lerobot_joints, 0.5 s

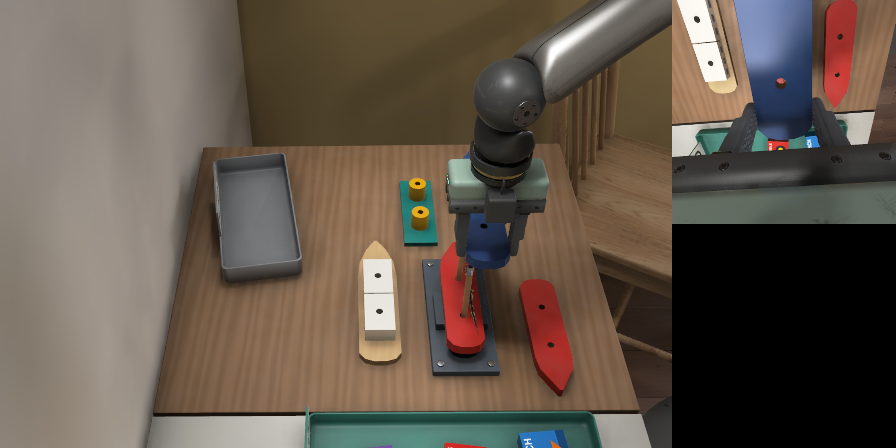R joints 9 30 26 92 -14 61 -70, 574 90 189, 0 1 -100, -100 -1 0, 53. Torso joints 467. Base. Camera 743 828 929, 2 -72 -69, -100 -1 -2
{"j1.pos": 9.4, "j2.pos": 29.6, "j3.pos": 26.0, "j4.pos": 92.1, "j5.pos": -14.0, "j6.pos": 61.4, "j7.pos": -70.1, "grip.pos": 48, "t1.pos": 467.2, "forward.pos": 0.0, "left.pos": 0.0, "turn_left.pos": 0.0}

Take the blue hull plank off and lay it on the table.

{"j1.pos": 20.5, "j2.pos": 25.3, "j3.pos": 24.3, "j4.pos": 108.0, "j5.pos": -13.2, "j6.pos": 49.4, "j7.pos": -79.9, "grip.pos": 39, "t1.pos": 467.2, "forward.pos": -0.2, "left.pos": 0.0, "turn_left.pos": 0.0}
